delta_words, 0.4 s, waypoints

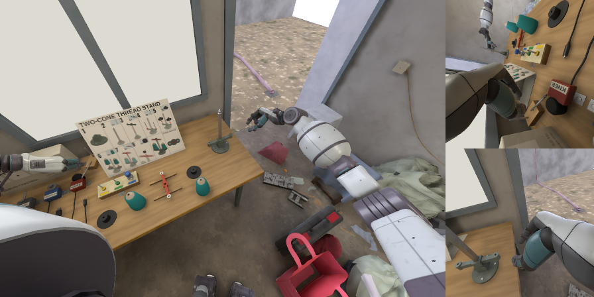R 154 619 664, -67 74 -4, -7 0 100, 21, tips 22 30 153, 23 87 154, 9 54 93. L -708 644 421, -1 80 60, -100 2 -5, 9, tips 21 -38 154, 23 -80 155, 8 -54 93. Base. Camera 751, 0 78 63, 100 0 0

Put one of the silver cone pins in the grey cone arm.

R right 0 open 1t500500500i500499500m500500500 L left 1 up 1 away 5 tipaway 3 cw 2 tipleft 1t500500500i500500500m500500500 B500500500
